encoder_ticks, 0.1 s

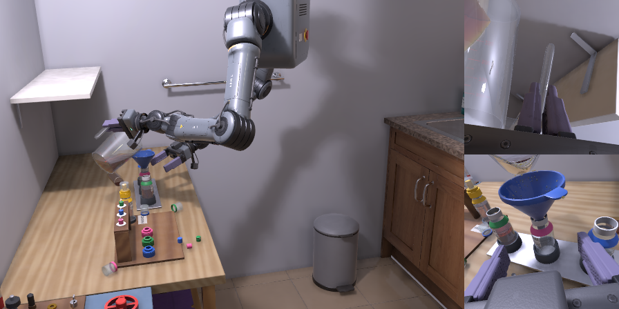R joints 21 23 -72 77 4 7 30, 453 71 106, 51 80 -31, 85 -53 0, 94. L joints -9 36 -27 114 27 -18 -37, 542 260 308, 99 -5 -13, 14 47 87, 9. Torso joints 657. Base. Camera -384 1643 717, 31 -90 -31, -95 -31 -3
2284,2310,1224,2919,2094,2126,2389,94,1941,2457,1744,3341,2354,1843,1628,9,657,0,0,2048

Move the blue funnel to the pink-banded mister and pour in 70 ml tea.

2284,2310,1224,2918,2094,2126,2389,94,1941,2454,1740,3344,2361,1846,1616,0,657,0,0,2048
